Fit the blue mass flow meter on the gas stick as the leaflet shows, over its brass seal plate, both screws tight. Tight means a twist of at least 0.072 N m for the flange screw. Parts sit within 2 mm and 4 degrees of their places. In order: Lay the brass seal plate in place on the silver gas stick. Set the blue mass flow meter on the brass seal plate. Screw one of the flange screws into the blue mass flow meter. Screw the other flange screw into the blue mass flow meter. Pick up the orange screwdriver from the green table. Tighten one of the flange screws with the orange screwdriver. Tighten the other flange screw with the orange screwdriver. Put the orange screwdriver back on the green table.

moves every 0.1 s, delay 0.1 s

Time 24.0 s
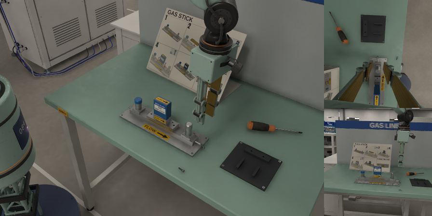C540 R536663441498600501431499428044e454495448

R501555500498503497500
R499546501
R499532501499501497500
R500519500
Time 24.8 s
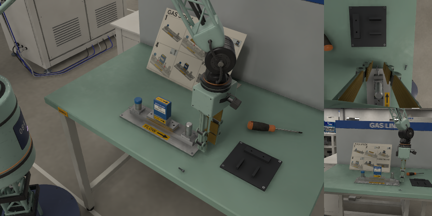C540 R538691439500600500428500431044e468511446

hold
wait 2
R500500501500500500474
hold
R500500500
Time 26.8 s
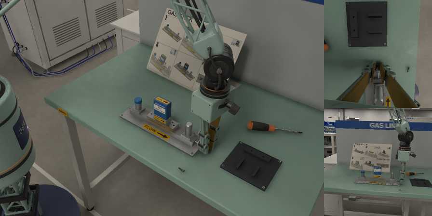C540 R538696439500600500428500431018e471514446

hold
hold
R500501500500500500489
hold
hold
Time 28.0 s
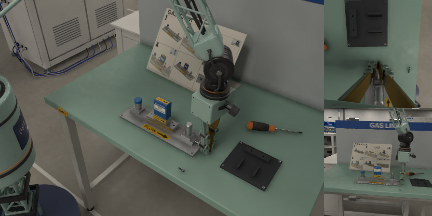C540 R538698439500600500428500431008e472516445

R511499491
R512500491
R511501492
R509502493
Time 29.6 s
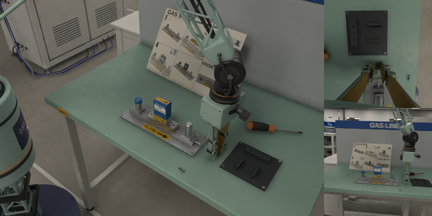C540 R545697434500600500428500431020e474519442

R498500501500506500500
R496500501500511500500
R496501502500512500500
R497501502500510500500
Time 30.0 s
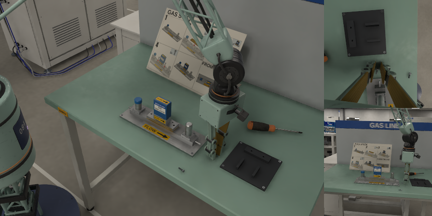C540 R544697434500600500422500437020e473518443

R498502501500506500500
hold
hold
R499501500500500501490
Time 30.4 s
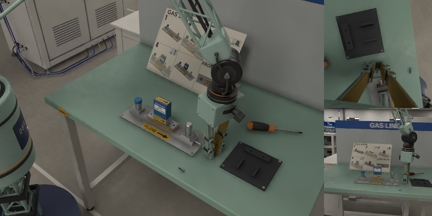C540 R543697434500600500416500446020e473518443

R499501500500500500490
R500502500500500500480
R500501500
hold
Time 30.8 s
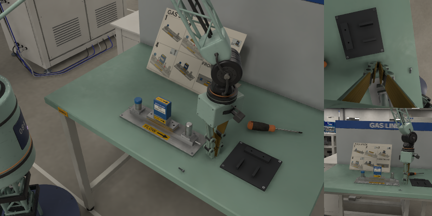C540 R543698434500600500416500446008e473518443

hold
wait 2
R500492500
R500482500
R500467500499497500500
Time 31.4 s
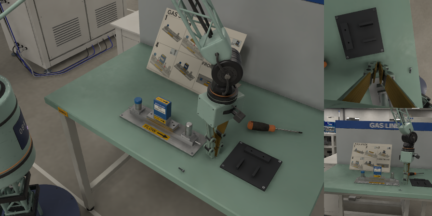C540 R543697434500600500416500446007e473517443

R500456500499495500500
R497447502499493500500
R493445505498492499500
R478461517498492499500
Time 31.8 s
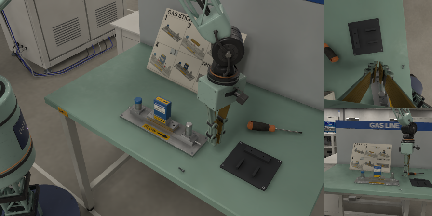C540 R542676435502600498421501439007e460501446

R461481530498492500500
R453495537498492500500
R452499537498492500500
R457508533499492501500
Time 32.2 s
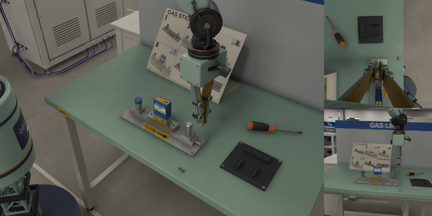C540 R528668446506600496428501431007e450491453

R465518527499493501500
R479528516499494501500
R492533506500495500500
R499529501501496500500
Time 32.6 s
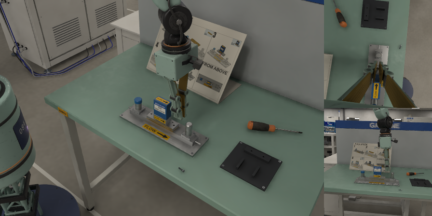C540 R514674457508599493436500423007e448488462

R499519500
R496511502500499500500
R495507504
R495502504
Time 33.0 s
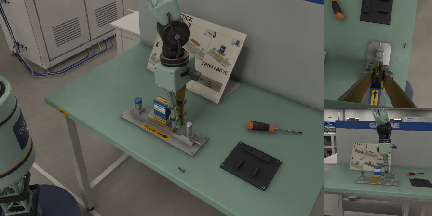C540 R513684458508600494439500421007e454494462

R497496502
R498494501501500501500
R498494501502500502500
R498495501503500503500
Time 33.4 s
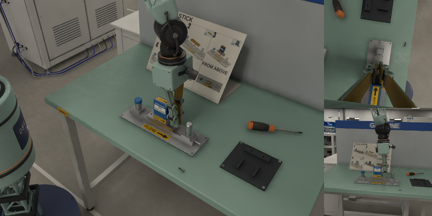C540 R511683459508600494439500421007e453493462

R498495501503500504500
R497495502504500506500
R496495503505500507500
R495498503506500507500
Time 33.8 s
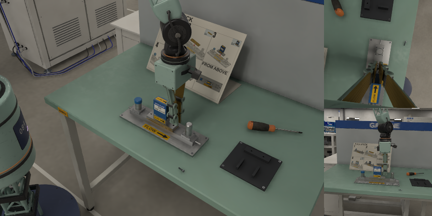C540 R511681459502600498439499421008e453493460

R495499503506500506500
R495500503506500506500
R496500503505500506500
R497501503504500504500
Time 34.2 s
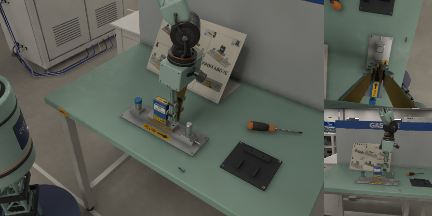C540 R510680460493600505439500421008e455495457

R498501501
R501501499500500499500
R504502497497501497500
R508502494495500495500
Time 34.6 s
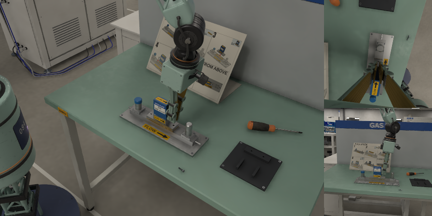C540 R509680461490599508439501421007e456496455

R509501492494500493500
R507501494495500494500
R504501497497500496500
R503500499498500498500
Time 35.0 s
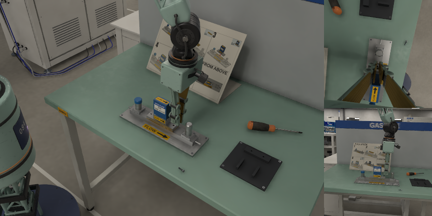C540 R513681458498600502439500421007e454495457

R502500499499500499500
hold
hold
hold
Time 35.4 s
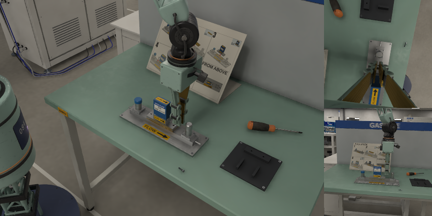C540 R513681457500600500439500421007e454494458

R499500501
R498501501
R497502502
R497503502
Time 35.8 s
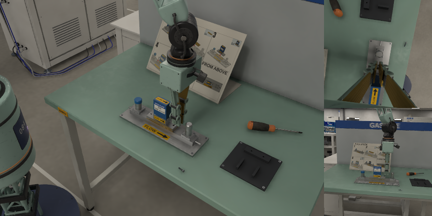C540 R513681458500600500439500421007e454494458

R498504501
R499504500
R500504500
R499504501
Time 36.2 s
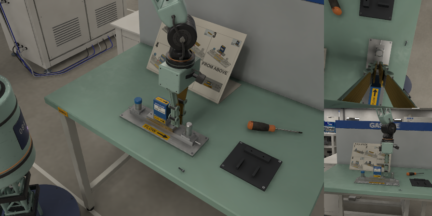C540 R512683458499600500439500421007e455495458

R499505501
R498505501
R498505501
R498504501500500500500
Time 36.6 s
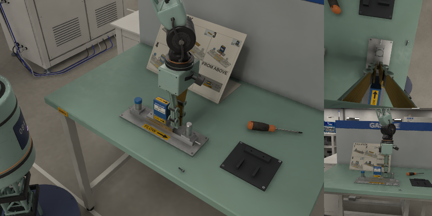C540 R512685458500600500439500421007e456496458

R499504501
R500503500
hold
hold
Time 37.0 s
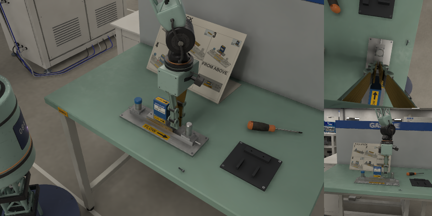C540 R512686458500600500439500421007e457497458

hold
R499500500500500500510
R499500500500500500506
hold
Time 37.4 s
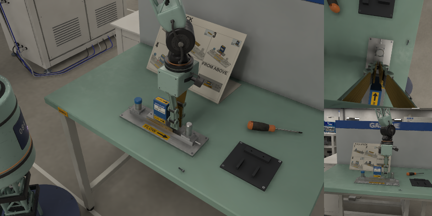C540 R512686459500600500439500421009e457497459

hold
hold
hold
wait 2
R504500502
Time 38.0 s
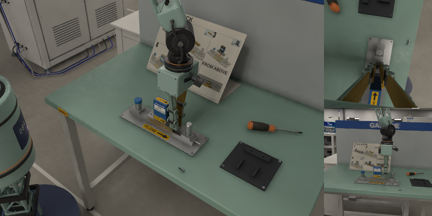C540 R511686459500600500439500421014e457497459

R506500505
R498500509
R489500511
R486500505
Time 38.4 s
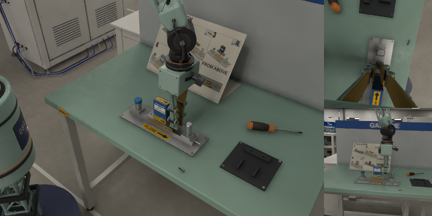C540 R510686461500600500439499421015e457497460

R490500495
R501500488
R511500487
R513500494
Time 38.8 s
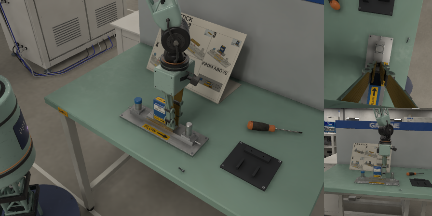C540 R510686459501600500439500421015e456496459

R509500505
R499500513
R488500513
R486500506
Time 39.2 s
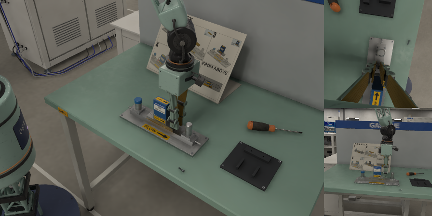C540 R511686460499600500439499421015e457497459

R490500495
R501500487
R512500487
R514500494
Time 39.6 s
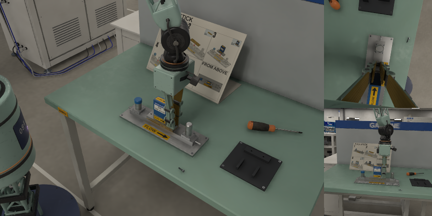C540 R509686459500600500439501421015e456496459

R509500505
R499500513
R488500512
R486500505
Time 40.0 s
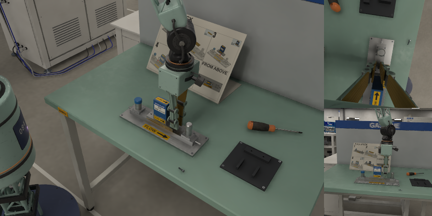C540 R510686461500600500439500421014e457497460

R490500495
R501500488
R512500487
R514500494
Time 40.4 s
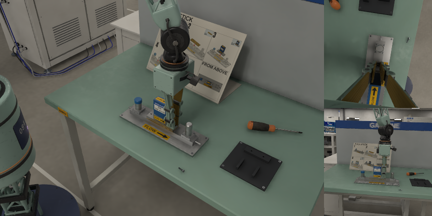C540 R509686459501600500439501421015e456496459

R510500505
R499500513
R488500513
R486500505
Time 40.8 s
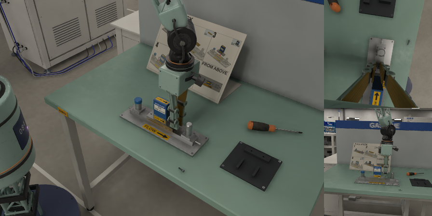C540 R511686460499600500439499421015e457497459

R490500495
R501500487
R511500487
R514500494
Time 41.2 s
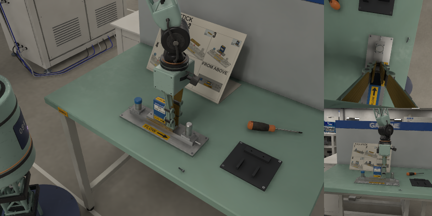C540 R510686459501600500439500421015e456496459

R510500505
R499500513
R488501512
R486501505
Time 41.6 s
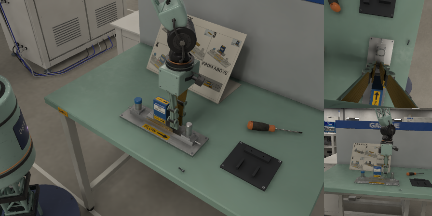C540 R511686460499600500439500421015e457497459

R490501495
R500501487
R512500487
R514501494
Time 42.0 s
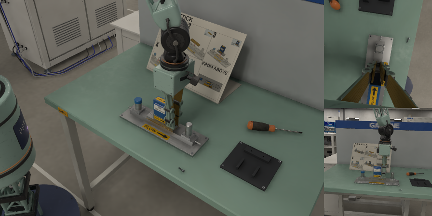C540 R510686459501600501439501421015e456496458

R509501505
R499500513
R488500513
R487501505
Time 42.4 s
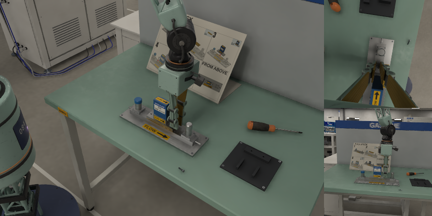C540 R511686460499600500439500421015e457497459

R491500494
R501500487
R511500487
R513501495
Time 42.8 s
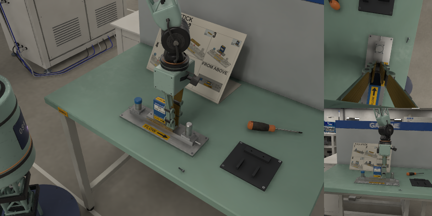C540 R510686459500600501439501421015e456496458

R509500505
R499500513
R489500512
R487500505
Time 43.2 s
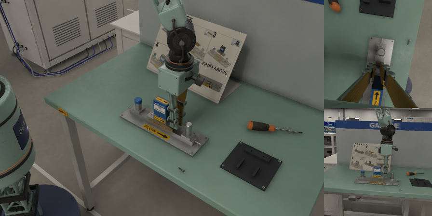C540 R511686460499600500439500421015e457497459

R490500495
R501500487
R512500487
R513501494
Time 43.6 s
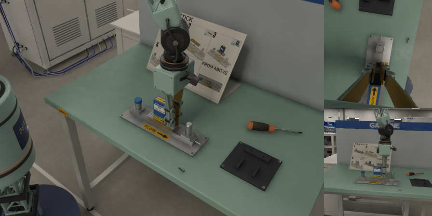C540 R510686459501600501439501421015e456496459

R509501505
R499500513
R488500512
R487500505
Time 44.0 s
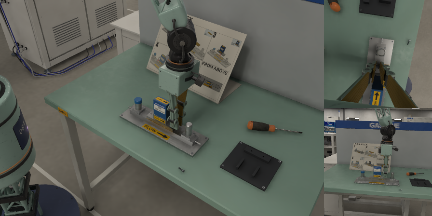C540 R511686460499600500439499421015e457497459

R491500494
R501500487
R511500487
R513500494
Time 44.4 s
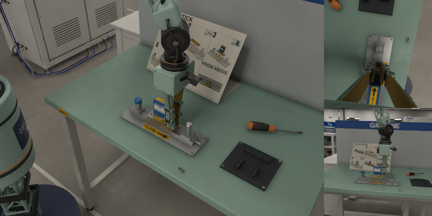C540 R510686459501600501439501421015e456496459

R509500505
R499500513
R489500513
R490500507
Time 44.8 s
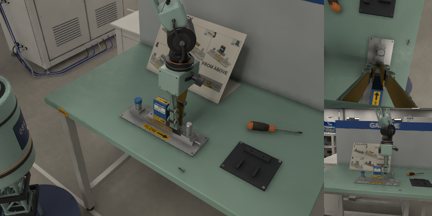C540 R511686460499600500439500421015e457497459

R495500499
R498500497
hold
hold
